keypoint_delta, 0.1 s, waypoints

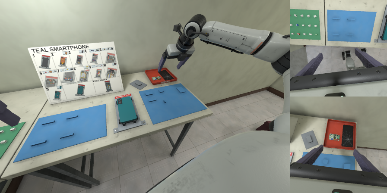R 149 271 567, -14 86 49, 96 0 27, 120. L -385 200 104, 0 100 0, 88 0 48, 128. Head -28 42. Camera 408, 0 67 74, 100 0 0

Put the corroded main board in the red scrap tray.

R511480461491500495506500501 L500500500500500500500500499 E503500
